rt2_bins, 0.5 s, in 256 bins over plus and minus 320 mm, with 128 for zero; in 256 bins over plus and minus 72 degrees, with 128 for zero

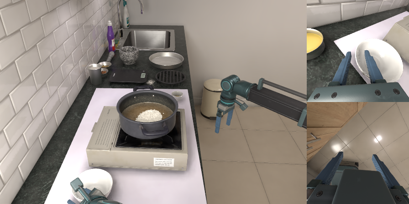R 794 -170 847, 0 0 -100, 0 -100 0, 80. L 805 578 957, 84 -1 -54, 15 -95 26, 36. Camera 278 733 1612, 63 -56 -53, -66 -75 0

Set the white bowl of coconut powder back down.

0 128 128 128 128 128 128 0 120 127 146 127 107 128 12
